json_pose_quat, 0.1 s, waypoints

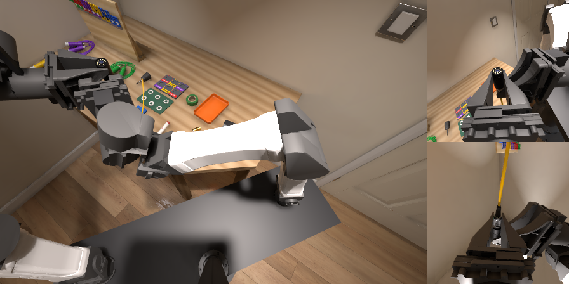R 384 82 401, 99 -2 17, 0 99 12, 17. L 376 79 458, -1 -97 -26, -98 5 -17, 22. Camera 16 -23 689, 46 -17 -87, -35 -94 0
{"right": {"position": [0.384, 0.082, 0.401], "rotation": [0.764, 0.047, 0.642, 0.040], "gripper": 0.017}, "left": {"position": [0.376, 0.079, 0.458], "rotation": [0.394, 0.506, -0.610, 0.465], "gripper": 0.022}}

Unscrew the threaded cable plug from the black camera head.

{"right": {"position": [0.384, 0.083, 0.398], "gripper": 0.033}, "left": {"rotation": [0.394, 0.504, -0.610, 0.467], "gripper": 0.012}}
